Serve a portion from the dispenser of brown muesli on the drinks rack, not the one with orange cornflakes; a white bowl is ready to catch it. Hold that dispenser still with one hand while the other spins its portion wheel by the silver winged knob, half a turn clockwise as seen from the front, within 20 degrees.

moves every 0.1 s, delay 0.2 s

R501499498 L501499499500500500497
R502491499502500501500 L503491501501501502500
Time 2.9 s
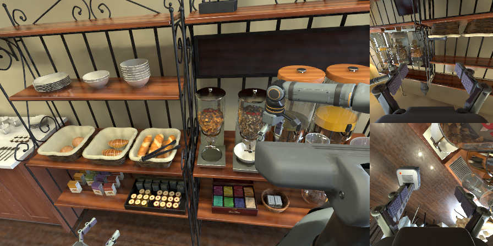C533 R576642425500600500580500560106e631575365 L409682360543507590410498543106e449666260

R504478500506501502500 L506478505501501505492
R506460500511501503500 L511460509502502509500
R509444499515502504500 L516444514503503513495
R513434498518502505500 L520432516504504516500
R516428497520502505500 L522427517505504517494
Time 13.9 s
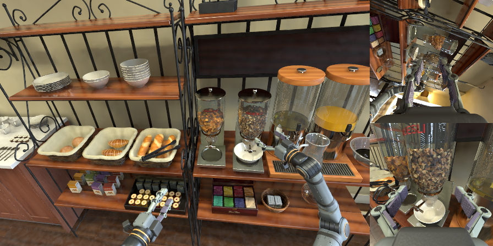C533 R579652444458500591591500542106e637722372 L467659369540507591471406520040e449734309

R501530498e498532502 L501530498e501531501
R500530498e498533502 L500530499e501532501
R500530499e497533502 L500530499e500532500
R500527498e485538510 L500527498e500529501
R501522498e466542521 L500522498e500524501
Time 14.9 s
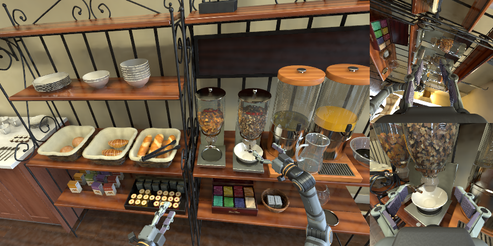C533 R579671444458500591591500542106e631745378 L467677369540507591471406520040e449753309

hold
hold
hold
E503488
E509462
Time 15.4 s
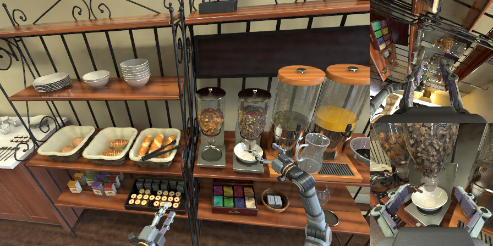C533 R579671444458500591591500542106e630746378 L467677369540507591471406520040e449754309

E518428
E526396
E531377
E531376
E526394
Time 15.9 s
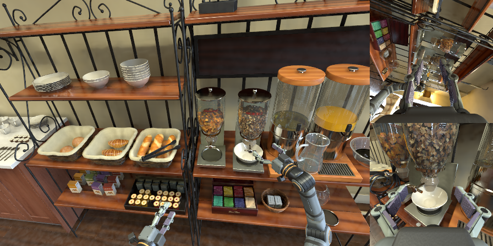C533 R579671444458500591591500542106e630746378 L467677369540507591471406520040e449754309

E518428
R500499499
hold
hold
hold
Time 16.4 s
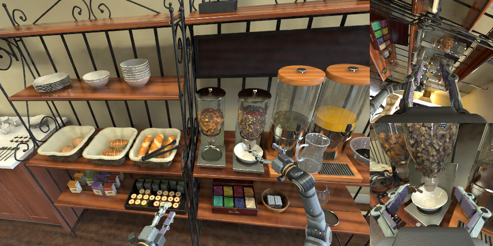C533 R579671444458500591591500542106e630746378 L467678369540507591471406520040e449754309

hold
hold
R498498504500498500500
R495496511500495500500
R491495522500490500497
R487493530500487500495
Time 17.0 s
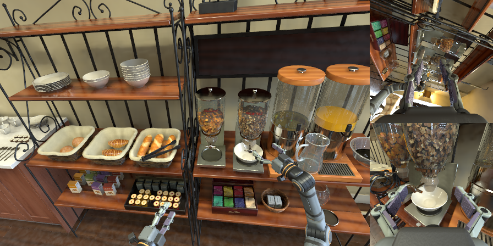C533 R579671444458500591591500542106e630746378 L467677369540507591471406520040e449754309

R484493535500485500500
R481493537500485500494
R477495537501487500500
R475497535501489500500
R475499531501492500500
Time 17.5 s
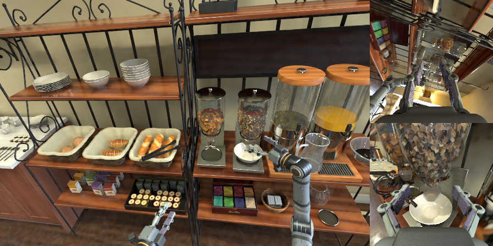C533 R574669456443501582582500557097e616746387 L467678369540507591471406520040e449754309

R478500527501494500497
R483500520501496500500
R488500515500497500486
R493500508
R496501504500499500485
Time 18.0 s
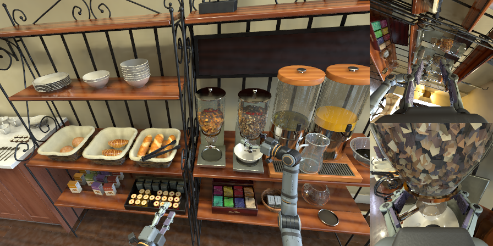C533 R565669467434501575575500566093e602743391 L467678369540507591471406520040e449754309

R498503501
R499503499
R500502499
hold
hold
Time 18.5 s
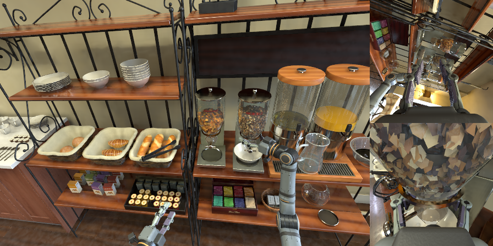C533 R564671469433501574574500567075e600743392 L467678369540507591471406520040e449754309

R500499498500500500460
R500499498500500500460
R500499498500500500460
hold
R500499499500500500490
R501499499500501500490 L500499499
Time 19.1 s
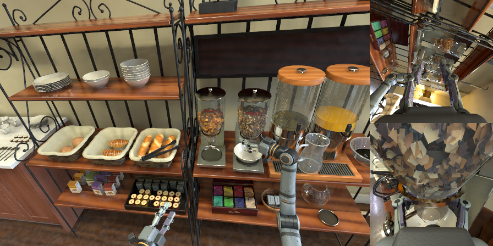C533 R564671469433501574574500567071e601743392 L467678369540507591471406520040e449754309

R501498499500501500490
R501497500
R501494500501502500500
R501490499501502501500
R501486499501503501500
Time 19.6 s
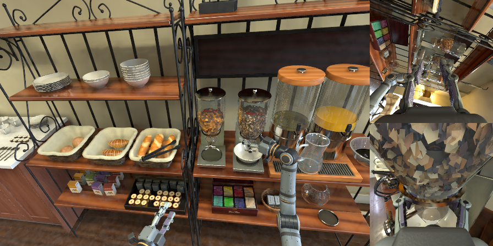C533 R564671469432501574574500568069e601743392 L467678369540507591471406520040e449754310

R501482498
R501480496
R500480493
hold
hold
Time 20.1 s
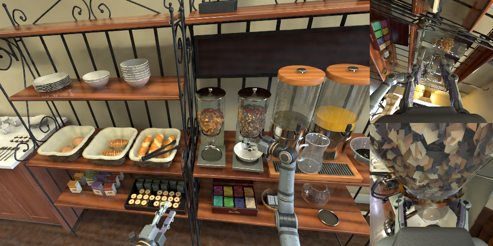C533 R564670471434502575575502566069e598741392 L467678371540508591471407521040e449754310

R499486494
R500488496502500499500
R500488495
hold
R500491494503501499500
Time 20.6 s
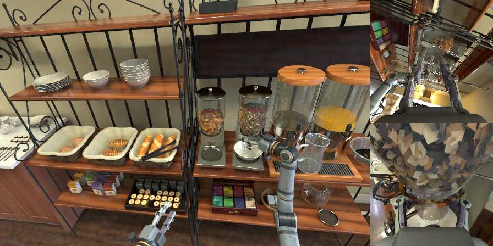C533 R564667470434501575575502566069e597739392 L467678370540507591471406520040e448753309

hold
hold
R500492495502500498500
hold
hold
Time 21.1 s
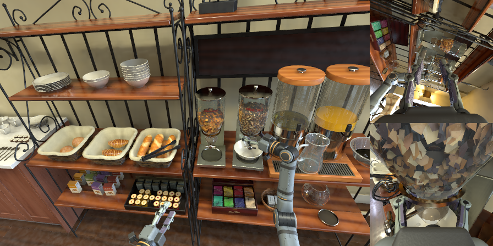C533 R564667470435500576576501565069e597739392 L467678370540507591471406520040e448753309

hold
R499487493 L501496495501500500500
R498482491 L503492495501500501500
R495475485 L506487494502499502500
R493470479502501500500 L508483493503499503500
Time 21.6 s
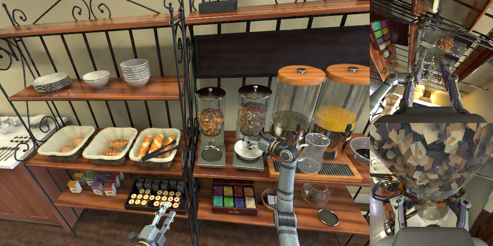C533 R564667470435501576576500565069e597739392 L467678370540507591471406520040e448754309

R489465472 L509480493503499504500
R487461467 L510479493503499504500
R483456460 L511479493503500504500
R481452454503500499500 L511479492503500504500
R478449449 L510479492504499504500
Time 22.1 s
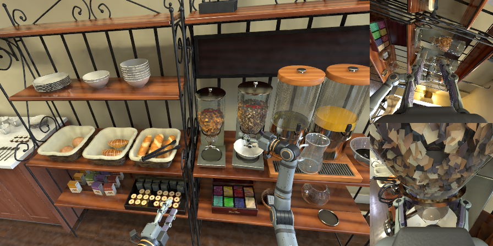C533 R562659464436502577577501564069e592733392 L470673369539507592474405518040e450749311

R476447445 L510479492504499504500
R475447443503500499500 L511479493504499504500
R475447442 L511479493503499504500
R474448441 L512479493503499504500
R474448441503501500500 L511479493503499504500
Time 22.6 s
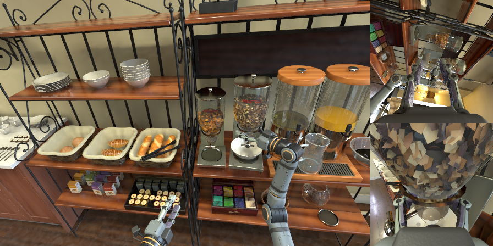C533 R554644448436502577577500564069e581721389 L474665368538505592479403514040e453743313

R473450441 L511479493503499504500
R472451440 L511479493503499504500
R470455439502501499500 L511480493503499503500
R468462442502502499500 L512479493504499504500
R463483458503503499500 L512480493
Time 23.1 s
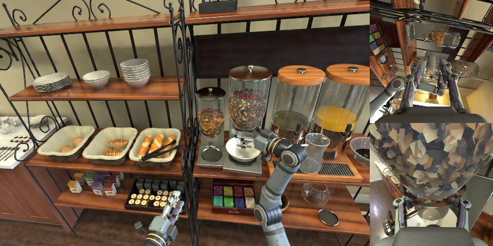C533 R545627428437501578578500563069e568706380 L479658367537505593484402511040e456736315

R458506477503504499500 L512479493504499504500
R453522492502504499500 L512480494503499504500
R449528499 L512481495503499504500
R448521492 L512481494503499504500
R450510481501501498500 L513479491504499504500
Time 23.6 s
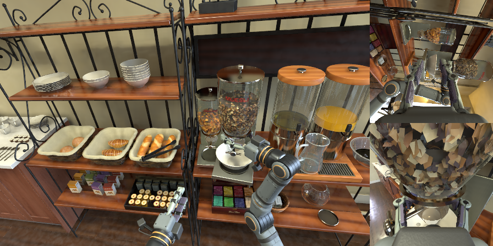C533 R531623413441500581581500559069e556703373 L483651366536503593489401507040e459730316

R455500473 L513478490504499504500
R460495472 L513479491504499504500
R465494475 L513480492503499504500
R470494478 L513481494503499504500
R475496482 L512482494503499503500
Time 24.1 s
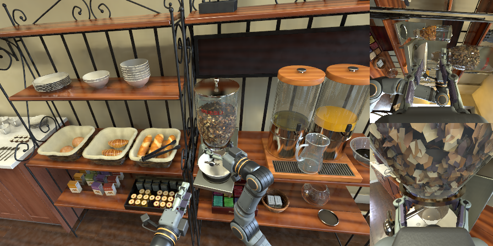C533 R513630409443501582582500557069e542710368 L487644365534501594494400504040e463723316

R480496484502500499500 L510483493503499503500
R485497487 L509486493
R490498491 L507489494502499502500
L505492496
R498496496501500498500
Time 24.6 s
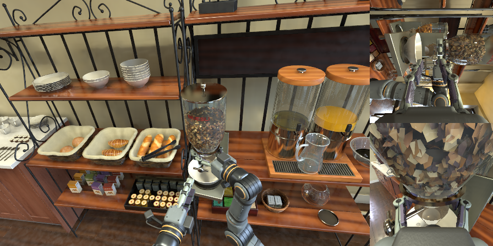C533 R503631403443500582582500557069e535711363 L491638364533500594499400501040e466718315

L502497497
hold
hold
hold
hold
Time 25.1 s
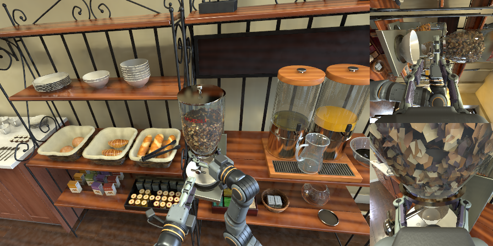C533 R502632403444501583583499556069e534711362 L492637363533500595500400500040e467717315

hold
R501493496 L502498496
R502492495
hold
hold
hold
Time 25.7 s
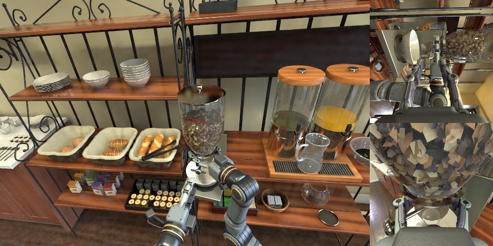C533 R502632403444501583583499556069e534711362 L493637363533500595500400500040e467717315

hold
L503498502
L506498508500500500497
L510498518
L512498525500500501497
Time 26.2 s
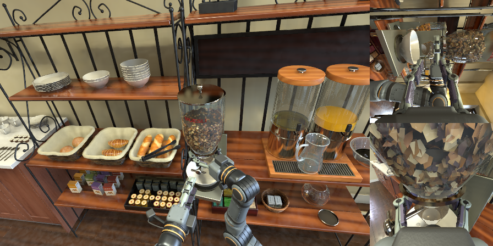C533 R502632402444501583583499556069e534711362 L493637364533500595500400500040e467717315

L512498527
L512498525
L509498519
L507498513
L505498507
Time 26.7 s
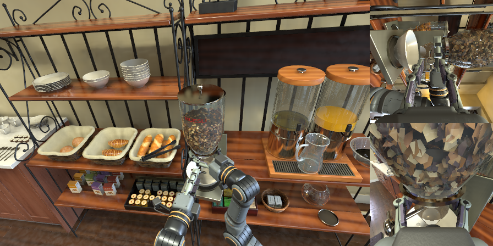C533 R502632402444501583583500556069e534711362 L497637374533501594500400500037e472716318

L503498502
hold
L501498497501500500463
hold
hold
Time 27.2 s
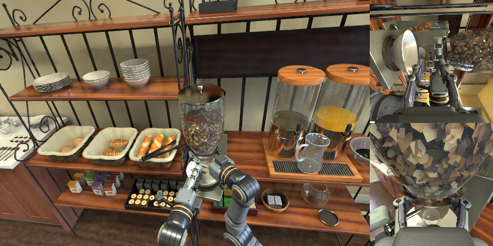C533 R502632402444501583583500556069e534711362 L498637377533500595501400500037e474716318

hold
hold
hold
L500497496501500501500
L500497496503500507500
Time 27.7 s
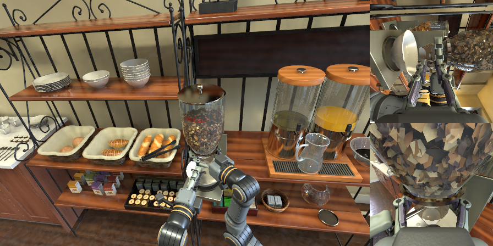C533 R502632402444501583583500556069e535711362 L498637377533500594500400500021e474717319

L500497496506500516500
R501494496502500499500 L500498496511500530500
L501498496516500543500
L501498496521500556500
L501498497524500564500
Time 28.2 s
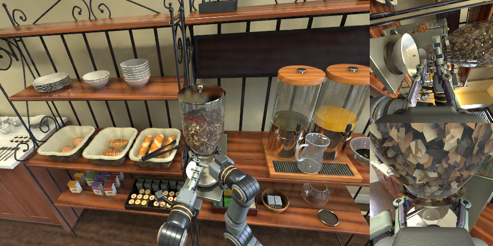C533 R502632402444501583583500556069e535711362 L498637377533501594518402494021e474716318

L500498497526500570500
L500497496527500573500
L500497496528500574500
L500497496528500574500
L501498496528500574500
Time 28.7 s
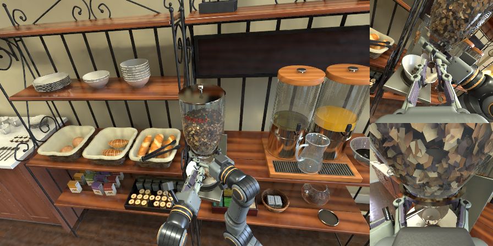C533 R502632402444501583583500556069e534711362 L498637377533500594583452471021e474717319

L501498496528499575500
L501498496528499575500
L501498497528499575500
L500497497528499574500
L500497496527500571500
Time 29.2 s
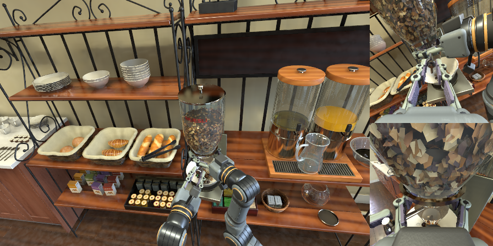C533 R502632402443501582582500557069e535711362 L498637377534501594582549471021e474717318

L500497496525500564500
L500497496522500555500
L500498496517500542500
L500498496513499530515
L501498497508499518500
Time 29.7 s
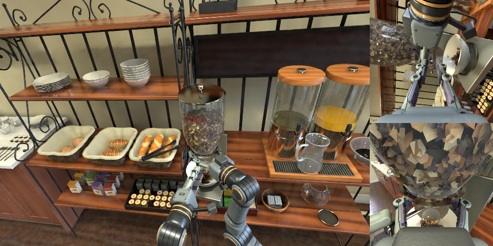C533 R502632402444501583583500556069e534711362 L498637377534501594514599494021e474716318

hold
hold
L501498496
hold
L500498495501500500503
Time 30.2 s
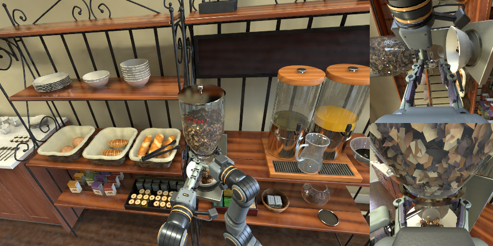C533 R502632402444501583583500556069e534711362 L498637377533500595493600502036e474716318

L498498491
L496498484500500500505
L493498474
L490498467500500500504
L489498464
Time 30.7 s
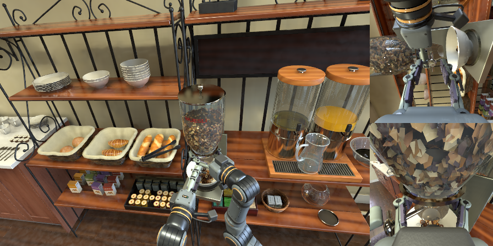C533 R502632402444501583583500556069e534711362 L497637375533500595493600502044e474717318

L489499466
L491499471
L494499477
L497498484
L499498490500501500503
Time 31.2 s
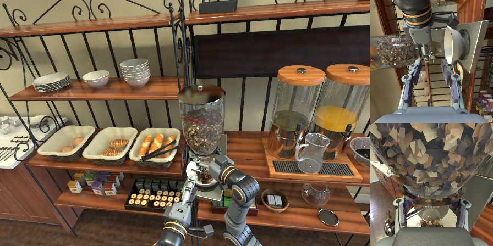C533 R502632402444501583583500556069e534711362 L493637364532500595493600503048e468716316

hold
hold
hold
hold
hold
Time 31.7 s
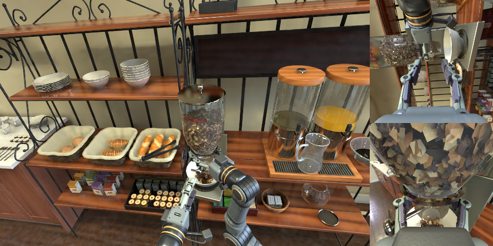C533 R502632402444501583583500556069e534711362 L493637362533500594494600502051e466716315

hold
R505491498
R510490501502500500500
R517489505
R525490510502499500500
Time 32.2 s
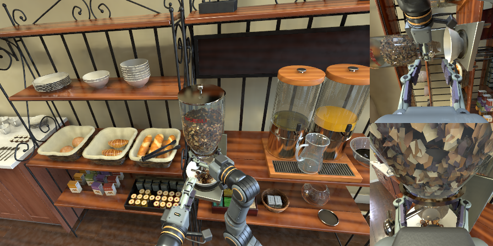C533 R502632402444501583583500556069e534711362 L492637362533500594494600502051e466716315

R533491515
R539493520
R547493523502499499500
R553492525502499499500
R560487522
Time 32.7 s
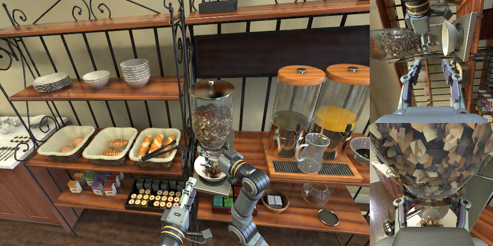C533 R512631408442500582582500558069e540710367 L493637362533500594493600502051e466716315

R564480517501499500500
R564472511501498500500
R561468508502496500500
R552481517503495500500
R543499531503496500500
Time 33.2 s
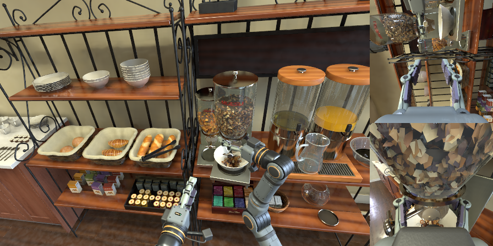C533 R533627418440501580580500560069e556707376 L493637362533500594493600502051e466716315

R534518544502497501500
R528530552501498500500
R526534553501498500500
R526534549501498499500
R525533546
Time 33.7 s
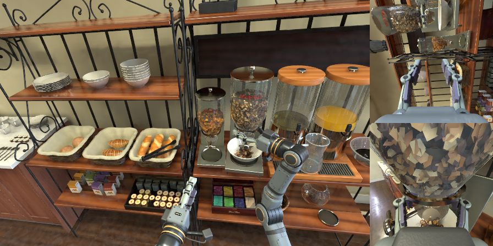C533 R548631433435500576576500565069e572709383 L493637363533500594493600502051e466716315

R524533545501499499500
R522532543
R520530540501499499500
R518526535
R516523530
